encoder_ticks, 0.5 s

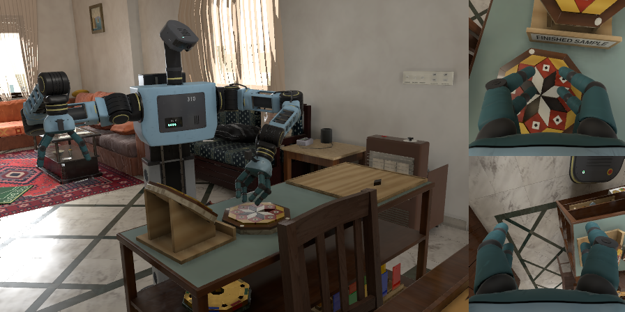R joints 132 99 -106 113 -85 116 106, 337 -465 1060, 0 0 -100, 0 100 0, 112, tips 19 -66 131, 19 66 131, -19 66 131, -19 -66 131. L joints 87 37 -101 90 -79 42 -112, 558 36 904, 23 -56 -80, -93 -38 0, 34, tips 19 25 131, 19 -25 131, -19 -25 131, -19 25 131. Torso joints 675. Base. Camera 1638 -563 1342, -86 44 -24, 46 88 -4
3547,3170,843,3330,1077,3365,3253,112,19,-66,131,19,66,131,-19,66,131,-19,-66,131,3043,2472,900,3072,1149,2528,776,34,19,25,131,19,-25,131,-19,-25,131,-19,25,131,675,0,0,2048

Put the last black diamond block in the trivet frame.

3547,3169,843,3329,1077,3365,3253,112,19,-66,131,19,66,131,-19,66,131,-19,-66,131,3111,2637,822,3249,900,2482,1187,33,19,25,131,19,-25,131,-19,-25,131,-19,26,131,675,0,0,2048
